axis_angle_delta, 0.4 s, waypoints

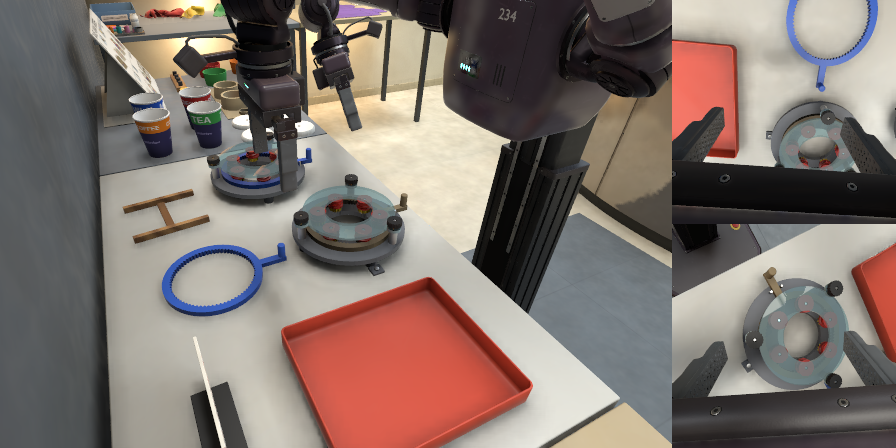R 356 -85 205, -15 44 -89, 41 84 35, 110. L 573 89 250, 0 0 -100, 0 -100 0, 110. Base. Camera 719 587 519, -35 -73 -59, -90 43 1

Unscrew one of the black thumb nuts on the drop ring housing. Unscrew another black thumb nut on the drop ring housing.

right position: -2.9 0.8 -1.0; rotation: -0.35 -0.42 0.84 23.8
left position: 0.0 0.1 0.0; rotation: -0.62 -0.77 0.13 0.1
base: 0.0 0.0 0.0
